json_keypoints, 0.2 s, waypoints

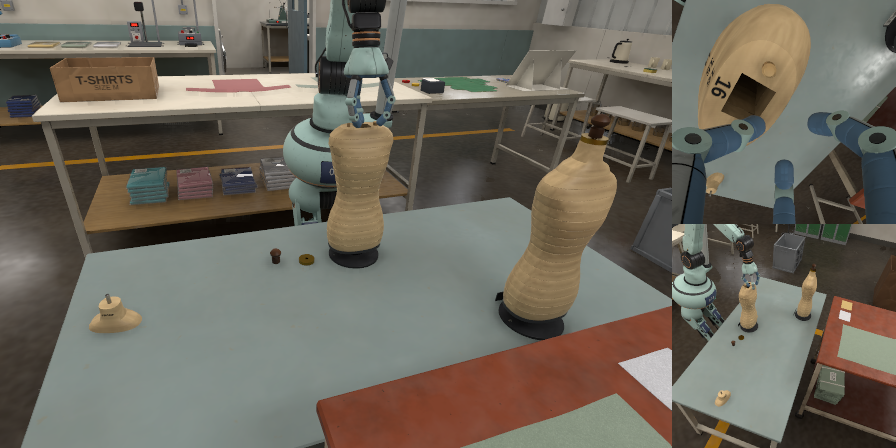R 464 -91 391, 15 1 -99, 99 7 15, 44, tips 0 -27 147, 27 16 147, -27 16 147. Base. Camera 1310 -446 635, -82 29 -49, 31 95 3
{"arm": {"points": [446.1, -91.6, 510.0, 432.6, -92.9, 386.5, 495.7, -88.3, 396.2], "thumb": [0.0, -26.7, 146.8], "index": [27.4, 15.6, 146.9], "middle": [-27.4, 16.0, 146.6]}, "base": [0.0, 0.0, 0.000]}

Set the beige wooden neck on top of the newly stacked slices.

{"arm": {"points": [469.1, -123.0, 521.7, 452.4, -127.6, 398.8, 514.1, -112.5, 406.5], "thumb": [0.0, -26.7, 147.0], "index": [26.9, 15.4, 146.7], "middle": [-27.0, 15.4, 146.7]}}
